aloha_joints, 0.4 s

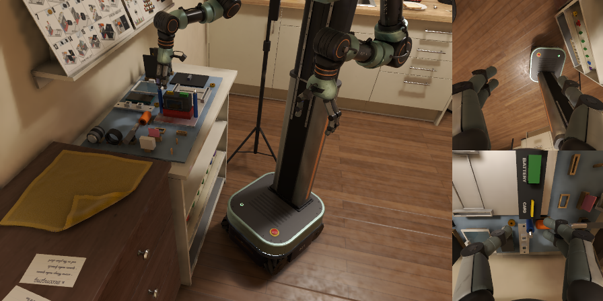R joints -12 29 106 24 -87 -34, 383 -383 172, 10 -6 -99, 75 66 3, 51, tips 0 -35 146, 12 33 147, -12 34 147. L joints -28 8 139 7 -110 96, 253 249 254, 0 0 -100, 0 -100 0, 100, tips 0 60 146, 12 -58 147, -12 -58 147. Torso joints 932. Base. Camera 991 671 789, -52 -57 -63, -75 66 2
[-0.491, 0.138, 2.421, 0.129, -1.924, 1.681, 0.79, 0.000, 0.060, 0.146, 0.012, -0.058, 0.147, -0.012, -0.058, 0.147, -0.204, 0.504, 1.846, 0.416, -1.517, -0.586, 0.40, 0.000, -0.035, 0.146, 0.012, 0.033, 0.147, -0.012, 0.034, 0.147, 0.932, 0.000, 0.000, 0.000]

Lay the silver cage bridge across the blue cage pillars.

[-0.488, 0.131, 2.420, 0.122, -1.927, 1.676, 0.80, 0.000, 0.059, 0.145, 0.012, -0.058, 0.147, -0.012, -0.058, 0.147, -0.177, 0.501, 1.785, 0.414, -1.491, -0.609, 0.41, 0.000, -0.035, 0.146, 0.012, 0.033, 0.147, -0.012, 0.034, 0.147, 0.932, 0.000, 0.000, 0.000]
